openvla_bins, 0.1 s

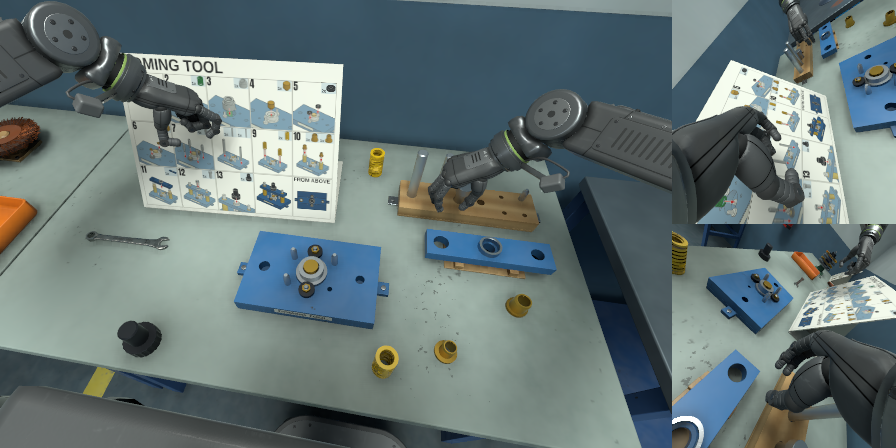R 210 -35 578, 0 60 80, -100 -8 6, 28, tips 13 19 105, 20 59 106, 6 59 105, -8 34 56, -18 33 50. L -240 -139 542, 0 60 80, -92 31 -23, 26, tips 13 -13 91, 13 -66 92, 6 -37 63, -9 -34 56, -18 -33 50. Base. Head 9 53. Camera 544, 0 -60 -80

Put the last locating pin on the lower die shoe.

146 123 133 129 136 140 86 128 128 128 128 128 128 128 128 128 128 128 128 128 128 128 128 128 128 128 128 128 83 128 128 128 128 128 128 128 128 128 128 128 128 128 128 128 128 128 128 128 128
